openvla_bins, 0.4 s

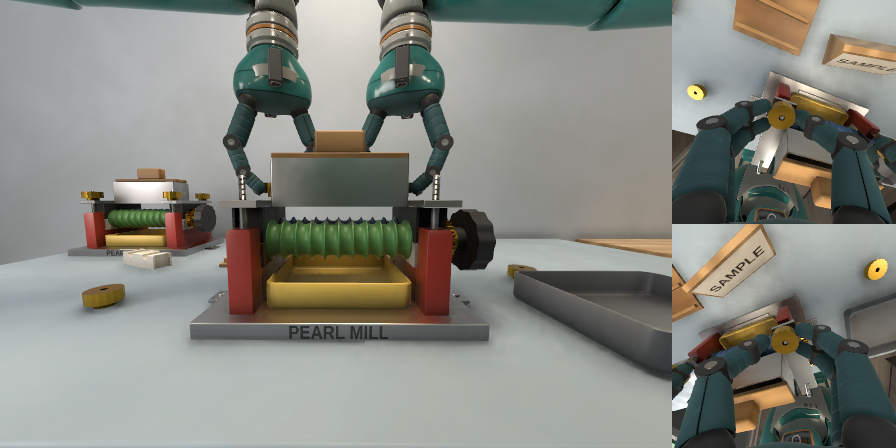R 82 -53 283, 0 100 9, 95 3 -32, 27, tips 0 -25 145, 12 20 147, -12 19 147. L -75 -53 284, 0 99 11, 96 -3 29, 25, tips 0 20 146, 12 -22 147, -12 -22 146. Base. Head 1 6. Camera 107, 0 -99 -10

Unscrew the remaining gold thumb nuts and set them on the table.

128 127 128 128 128 128 7 128 158 113 128 108 118 128 109 119 128 127 127 128 128 128 6 128 109 118 128 145 122 128 146 122 128 128 128 128 128
